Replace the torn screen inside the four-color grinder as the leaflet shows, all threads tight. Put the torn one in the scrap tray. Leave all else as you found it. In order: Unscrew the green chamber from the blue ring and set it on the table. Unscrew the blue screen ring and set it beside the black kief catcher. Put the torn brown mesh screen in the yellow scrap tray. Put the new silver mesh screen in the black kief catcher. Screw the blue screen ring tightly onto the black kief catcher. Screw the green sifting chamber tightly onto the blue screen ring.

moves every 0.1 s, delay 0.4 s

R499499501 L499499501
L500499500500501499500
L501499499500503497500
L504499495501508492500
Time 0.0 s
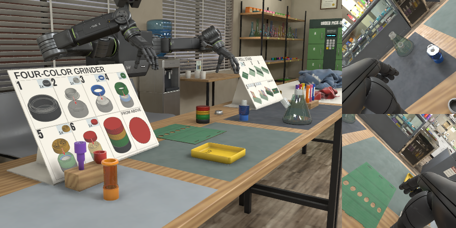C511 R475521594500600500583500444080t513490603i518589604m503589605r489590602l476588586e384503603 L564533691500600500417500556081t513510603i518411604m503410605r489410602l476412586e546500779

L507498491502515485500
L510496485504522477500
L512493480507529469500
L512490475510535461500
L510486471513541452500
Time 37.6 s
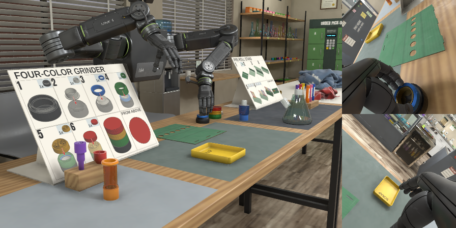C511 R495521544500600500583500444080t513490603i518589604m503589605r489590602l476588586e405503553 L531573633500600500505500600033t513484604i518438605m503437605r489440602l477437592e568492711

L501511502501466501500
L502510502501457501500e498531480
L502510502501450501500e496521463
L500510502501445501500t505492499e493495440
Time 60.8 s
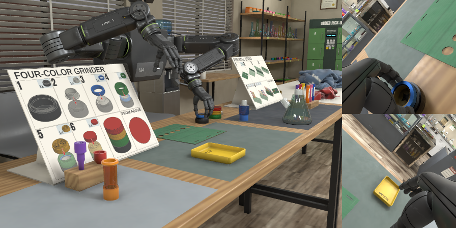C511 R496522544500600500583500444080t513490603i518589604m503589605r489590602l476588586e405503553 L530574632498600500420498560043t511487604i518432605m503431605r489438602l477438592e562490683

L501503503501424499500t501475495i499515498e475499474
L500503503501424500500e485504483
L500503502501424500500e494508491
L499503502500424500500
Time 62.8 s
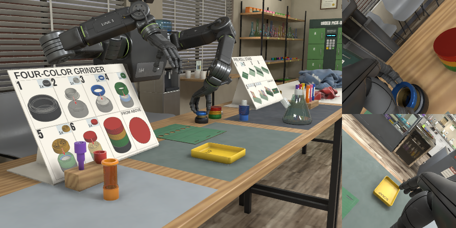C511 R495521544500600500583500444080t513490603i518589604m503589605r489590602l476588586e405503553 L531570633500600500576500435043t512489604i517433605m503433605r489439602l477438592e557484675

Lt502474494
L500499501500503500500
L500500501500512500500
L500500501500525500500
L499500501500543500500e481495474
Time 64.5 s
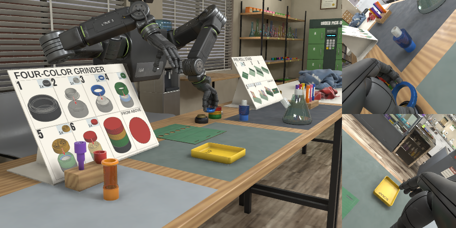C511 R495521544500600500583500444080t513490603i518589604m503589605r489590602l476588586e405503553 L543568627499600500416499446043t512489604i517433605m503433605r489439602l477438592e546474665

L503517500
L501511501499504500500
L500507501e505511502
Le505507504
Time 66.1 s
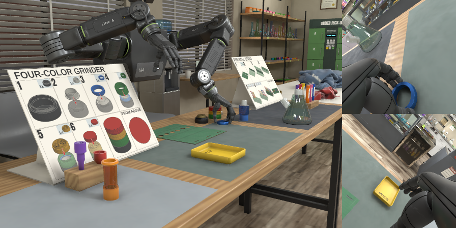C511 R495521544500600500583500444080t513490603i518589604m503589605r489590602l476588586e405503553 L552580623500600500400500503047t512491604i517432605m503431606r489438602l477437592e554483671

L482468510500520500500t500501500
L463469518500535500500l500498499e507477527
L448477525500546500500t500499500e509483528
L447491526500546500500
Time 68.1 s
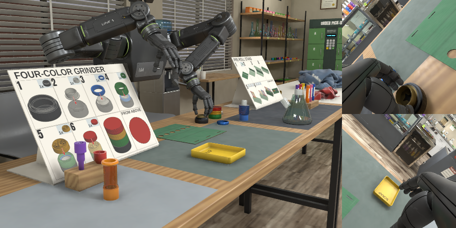C511 R495521544500600500583500444080t513490603i518589604m503589605r489590602l476588586e405503553 L529574632500600500425500566032t512483605i518439606m503439606r490441602l477439592e559481680

hold
Lt501487497i500508499m500506499r500501500l500501500
hold
hold
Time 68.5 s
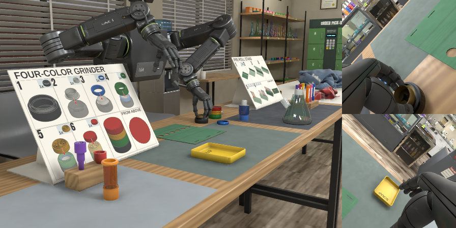C511 R495521544500600500583500444080t513490603i518589604m503589605r489590602l476588586e405503553 L529575632500600500425500566032t512483604i518439605m503439605r490445602l477444592e559482680

L500501502
L499500502
L499497502
L499493502
L501488499t501490498i499507498
L507482489500501500500t500492499i499506499e499487508
L514479476500502500500i499505499m501505499e499487508
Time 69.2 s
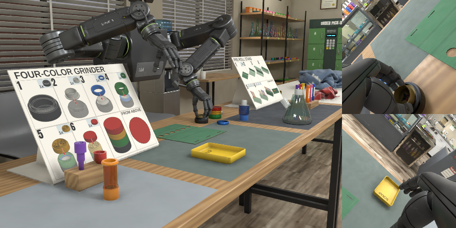C511 R495522544500600500583500444080t513490603i518589604m503589605r489590602l476588586e405503553 L529575632500600500425500566031t513482604i518440605m503439606r490446602l477445592e559482681

L525483457500503500500t500490498e498492502
L535489441500503500500e501508496
L541497431500503500500e504526491
L544501427499504500500t501488498i500506499e505540487
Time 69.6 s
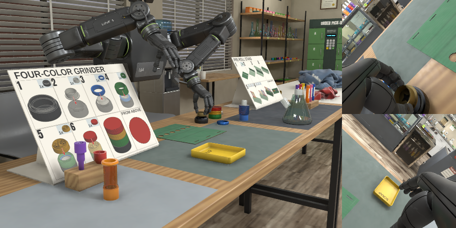C511 R495521544500600500583500444080t513490603i518589604m503589605r489590602l476588586e405503553 L531570629500600500426500567031t513484604i518440605m503440606r490446602l477445592e559478683

L545504427499504500500t501487497m500506498e503550484
L545505427498504499500t501486497i500507498e495548475
L544506429498503499500
L541505432498503499500
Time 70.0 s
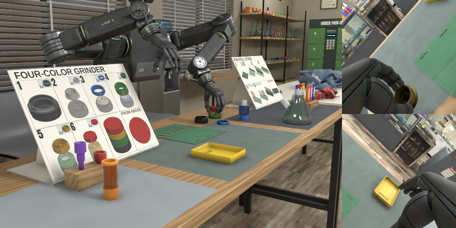C511 R495521544500600500583500444080t513490603i518589604m503589605r489590602l476588586e405503553 L544568607500600501428499570031t513483604i518440605m503439606r490446602l477445592e559484680

L534503443498503499500i499507499
L526500456
L516499474498502499500e484519482
hold
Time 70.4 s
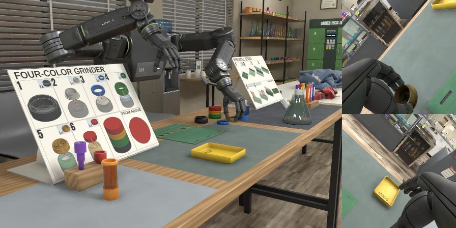C511 R495521544500600500583500444080t513490603i518589604m503589605r489590602l476588586e405503554 L559569583499600502432498573031t513483604i518440605m503440606r490446602l477445592e556498669

hold
Lt500489498i500506499
Lt500491499i500505499m501505499
hold
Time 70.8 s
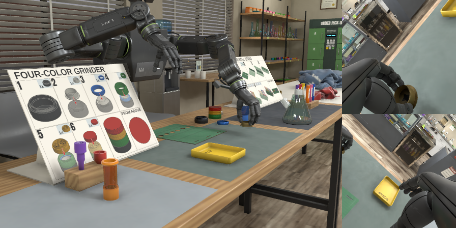C511 R495521544500600500583500444080t513490603i518589604m503589605r489590602l476588586e405503553 L567570571500600501434499575031t513483604i518440605m503440606r490446602l477445592e550504662

B500498500
B501491500
B501480500
B502470500
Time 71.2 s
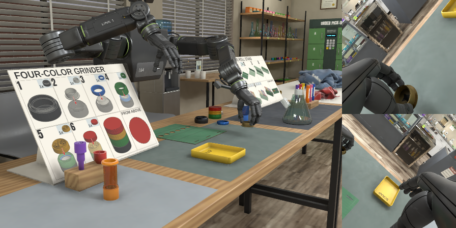C511 R495521544500600500583500444080t513490603i518589604m503589605r489590602l476588586e405503553 L567570571500600500434500575031t513484605i518440605m503440606r490446602l477445592e550504662

B503461500
B504453500
B504447500
B504443500
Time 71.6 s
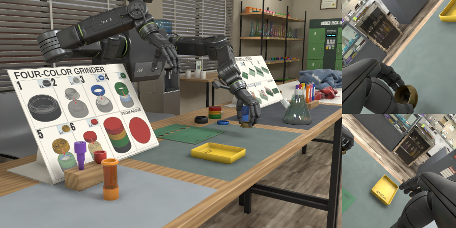C511 R492521538500600500583500444080t513490603i518589604m503589605r489590602l476588586e401503547 L563570565500600500434500575031t513484605i518440605m503440606r490446602l477445592e546504655

B504440499
B504440499
B504441500
B504445500
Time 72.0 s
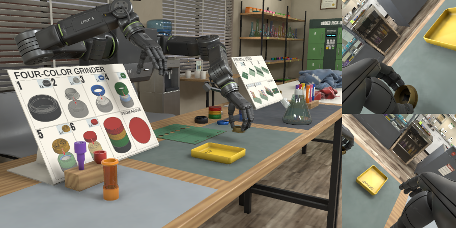C511 R479521516500600500583500444080t513490603i518589604m503589605r489590602l476588586e390503528 L550570542500600500434500575031t513484605i518440605m503440606r490446602l477445592e535504636

B503450500
B503457500
B503465500
B502474500
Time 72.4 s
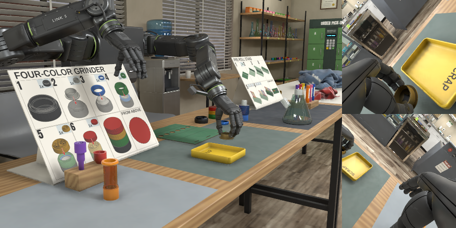C511 R468522496500600500583500444080t513490603i518589604m503589605r489590602l476588586e377503506 L539570523500600500434500575031t513484605i518440605m503440606r490446602l477445592e523504614

B501484500
hold
hold
hold
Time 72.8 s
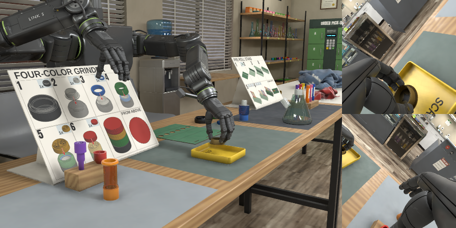C511 R460522483500600500583500444080t513490603i518589604m503589605r489590602l476588586e370503492 L531570509500600500434500575031t513484605i518440605m503440606r490446602l477445592e515504601

hold
hold
hold
hold
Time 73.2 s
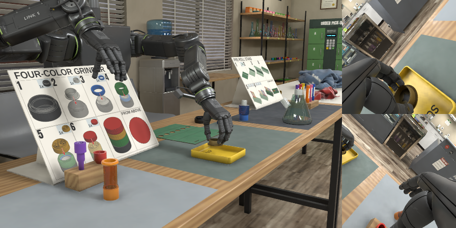C511 R460521482500600500583500444080t513490603i518589604m503589605r489590602l476588586e369503491 L531570509500600500434500575031t513484605i518440605m503440606r490446602l477445592e514504599

hold
L504503503e500509500
L508508503e500516501
L508515503e499523501
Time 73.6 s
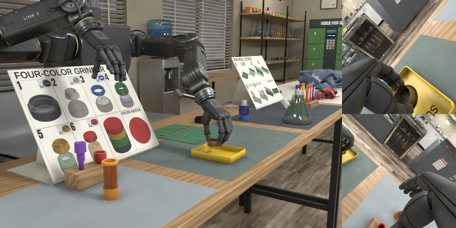C511 R459522482500600500583500444080t513490603i518589604m503589605r489590602l476588586e369503491 L531570508500600500434500575031t513484605i518440605m503440606r490446602l477445592e514504599

L505519503e497525499
L502518502e496522499
L500514502e496518499
L499509501e496514498
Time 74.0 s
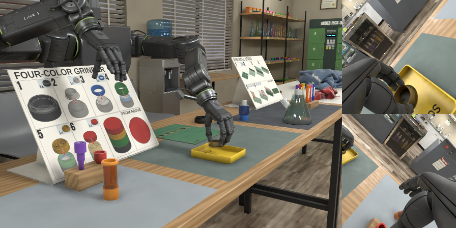C511 R459521482500600500583500444080t513490603i518589604m503589605r489590602l476588586e369503491 L533572508500600500434500575031t513484605i518440605m503440606r490446602l477445592e514508600

Le497510499
L499502502
hold
Lt500489498m500505498
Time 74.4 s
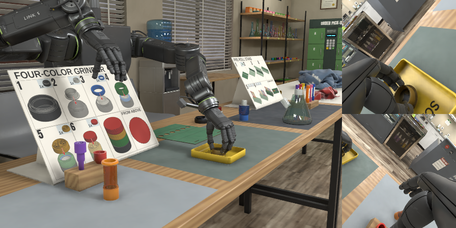C511 R459521482500600500583500444080t513490603i518589604m503589605r489590602l476588586e369503491 L533578509500600500434500575031t513484605i518440605m503440606r490446602l477445592e513514600

Lt500487497i499506499m500506498
Lt500486497i499507499
hold
Lt500493499i500504499m500503499
Lt500501500i501500500m500501500
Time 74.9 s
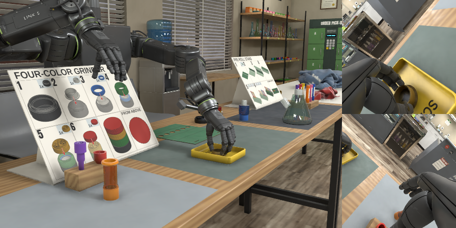C511 R459521482500600500583500444080t513490603i518589604m503589605r489590602l476588586e369503491 L533578509500600500434500575031t513483604i518440605m503439606r490446602l477445592e513516600

L500499501i500499500m500499500r500499500l500499500e498505499
L500498501t500501500i500498500m500498500r500498500l500498500
L500497501t500502500i500498500m500497500r500497500l500497500
L500496502t500503500i500497500m500497500r500496500l500496500
L499492502t500507500i500492500m500492500r500487500l500487500
L499487502t500511500i500487500m500488500r500486501l500484500
L500479506500498500500t500511500i500488500m500488500r500483500l500485499
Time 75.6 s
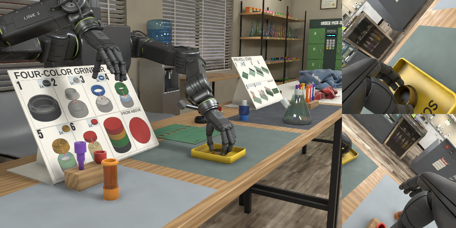C511 R459521482500600500583500444080t513490603i518589604m503589605r489590602l476588586e369503491 L533578508500600500434500575036t513485605i518438605m503437606r490444602l477443592e513516600

L501471513500495500500r500488500
L501468528500491500500l500496499
L501471548500488500500l500498499
L502479566500485500500
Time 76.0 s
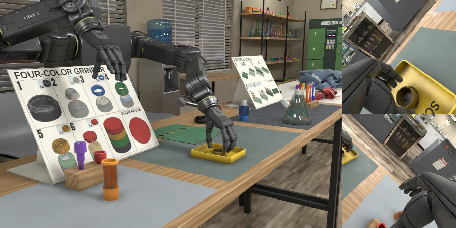C511 R459521482500600500583500444080t513490603i518589604m503589605r489590602l476588586e369503491 L533574509500600500433500575058t512496605i518425606m503425606r490429603l477425592e514514601

L503486577500483501500
L503493581501482501500e526473555
L502498582501481501500e518461549
L502501582501480501500e511449544
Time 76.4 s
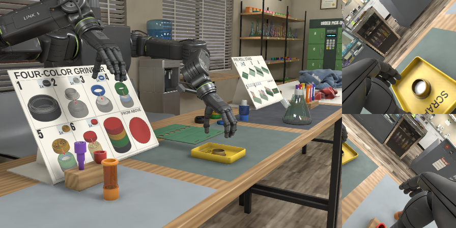C511 R459521482500600500583500444080t513490603i518589604m503589605r489590602l476588586e369503491 L533565522501600499425501566064t512499605i518423606m503422606r490422602l477423591e523508613

L502503583502480501500e507458544
L503503584502480501500e504464546
L503503584502480501500e503478551
L503503582501481501500e501488555
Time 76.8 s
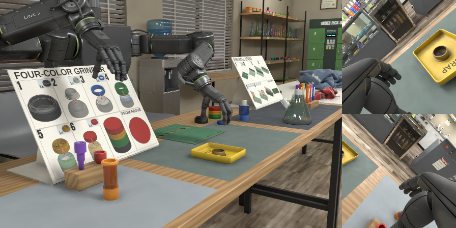C511 R459522482500600500583500444080t513490603i518589604m503589605r489590602l476588586e368503491 L534563549501600498412502548065t512499605i518423606m503422606r490422602l477424591e531497631

L502502580501482501500e499497560
L502500570501484501500e496500554
L501499557501486501500e494498542
L500499538501490501500e495496527
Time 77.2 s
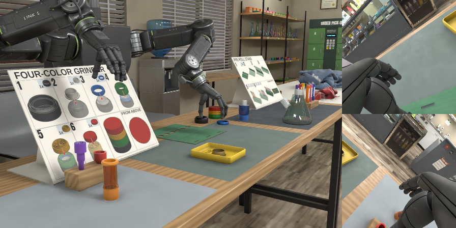C511 R459521482500600500583500444080t513490603i518589604m503589605r489590602l476588586e369503491 L535564576501600499404501527065t512499605i518423606m503422606r490422602l477424591e532488649

L500500521
hold
L500500503501499500500
hold
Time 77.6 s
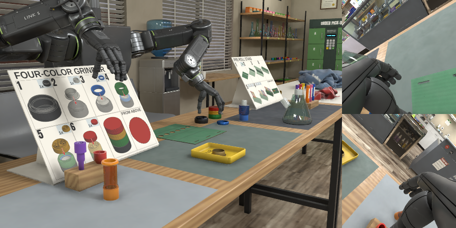C511 R459521482500600500583500444080t513490603i518589604m503589605r489590602l476588586e369503491 L535564597500600499401500511065t512499605i518423606m503422606r490422602l477424591e530487665

hold
hold
B498506502
B496517506
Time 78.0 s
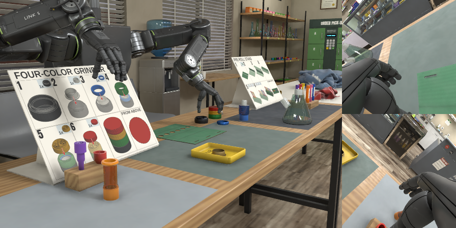C511 R459521482500600500583500444080t513490603i518589604m503589605r489590602l476588586e369503491 L535564599500600500400500508065t512499605i518423606m503422606r490422602l477424591e530487666

B492529510
B489540513
B487549516
B485555519
R499500500 B483560521
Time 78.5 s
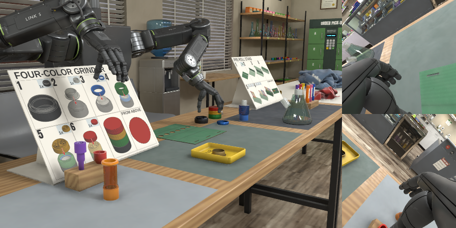C511 R462522486500600501584500445080t513490603i518589604m503589605r489590602l476588586e373503497 L536564603500600501400500507065t512499605i518423606m503422606r490422602l477424591e531487675

B482563522
B482563521
B483560521
B485555519
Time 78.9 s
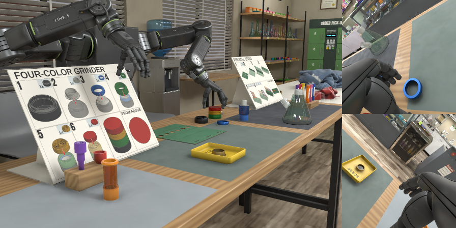C511 R476521511500600500586500449080t513490603i518589604m503589605r489590602l476588586e387503518 L544564632500600500400500502065t512499605i518423606m503422606r490422602l477424591e535487704

B487548517
B489539513
B492528510
B496516506
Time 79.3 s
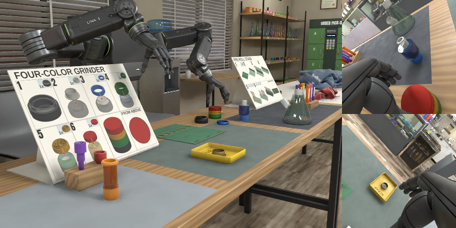C511 R491521542500600500589500455080t513490603i518589604m503589605r489590602l476588586e401503542 L551564667500600500400500496065t512499605i518423606m503422606r490422602l477424591e538487737

hold
hold
hold
hold
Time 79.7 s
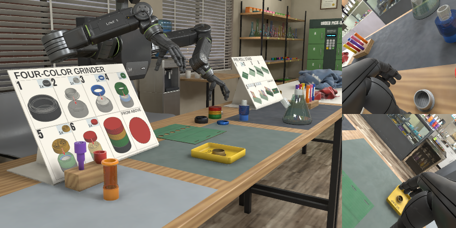C511 R498521560500600500591500458080t513490603i518589604m503589605r489590602l476588586e407503554 L554565687500600499400500492065t512499605i518423606m503422606r490422602l477424591e538487753

hold
hold
hold
hold
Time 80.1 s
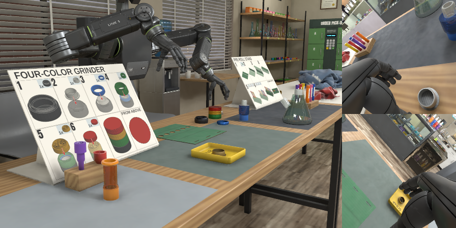C511 R499522559500600500591500458080t513490603i518589604m503589605r489590602l476588586e407503554 L554564687500600500400500492065t512499605i518423606m503422606r490422602l477424591e538487753

L499504490t500496500i500503500m501504500r500504500l499504500
L499510482t500490500i500509500m501509500r500509500l499510500e509498471
L499522482t500489500i500511500m500512500r500511500l500511500e511500467
L500531490t500489500i500511500m500512500r500511500l500507499e509508472
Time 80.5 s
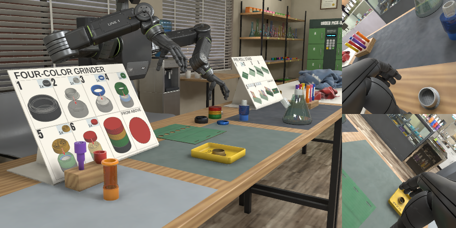C511 R499522560500600500591500458080t513490603i518589604m503589605r489590602l476588586e407503554 L554564687500600500400500492065t512499605i518423606m503422606r490422602l477424591e538487753

L499533497t500490500i500512500m500513500r500512500l500508499e507514481
L499529501t500490500i500512500m500511500r500512500l500504500
L499520501t500491500i500506500r500506500l500505500
L499512501t500498499i499503499m500502499r500504500
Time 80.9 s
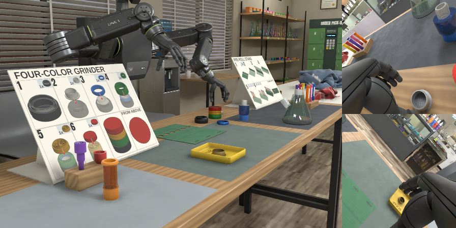C511 R499521560500600500591500458080t513490603i518589604m503589605r489590602l476588586e407503554 L554569682500600500400500492045t512490605i518432606m503432606r490432602l477436592e541487744

L498508501500500500500t501495499i499505499m500503500r500507500l500508500
Lt501495498
L499507502t501494499i500507499
Lt501494499
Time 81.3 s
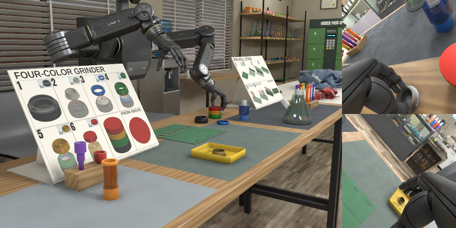C511 R498521560500600500591500458080t513490603i518589604m503589605r489590602l476588586e407503554 L555577682500600500400500492022t513478605i518444606m503445605r490443603l477442592e542491741

Lt501493498i500508498
Lt501491498m500501500
Lt501490497i500509498
L499506502
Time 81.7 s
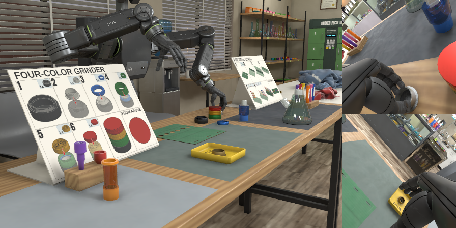C511 R498522560500600500591500458080t513490603i518589604m503589605r489590602l476588586e407503554 L555578681501600500400501492019t513477604i518443605m503449604r490450603l477449592e543491741

L499503502
L499498502
L497486501500503501500
L494472498500506501500
L484458489500510500500t500495499r500495500l500494500
L472451479500512500500t499507503i500494502m500496501e494467492
L461458469500513500500l500496500e494458469
L468474474500510500500e495465467
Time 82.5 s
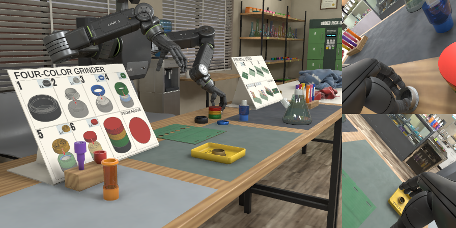C511 R499522559500600500591500458080t513490603i518589604m503589605r489590602l476588586e407503554 L554576681500600500400500494007t513470602i518450604m503449604r490450603l477449592e542489743

L481489485
hold
hold
L499500502500500501500
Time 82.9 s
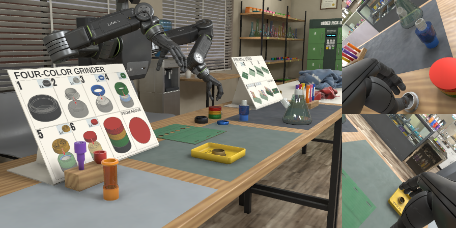C511 R498521560500600500591500458080t513490603i518589604m503589605r489590602l476588586e407503554 L545561674501600499400501507016t513474604i518446605m503446605r490446603l477444592e540477736

hold
hold
hold
L506505508500497500500t500504500i500496500m500496500r500496500l500496500
